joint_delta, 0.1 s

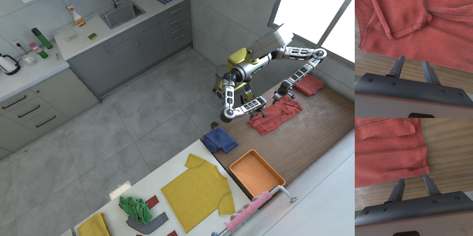R joints 88 47 -103 132 -101 80 86, 306 -145 62, 0 0 -100, 0 -100 0, 50. L joints 99 34 -115 127 84 -70 -87, 313 103 61, 0 0 -100, 0 -100 0, 49. Torso joints 365. Base. Camera 654 -920 1345, -49 18 -86, 55 83 -14

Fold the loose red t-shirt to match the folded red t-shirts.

R500501500500500500500500 L500499500499500500501500 B500500471
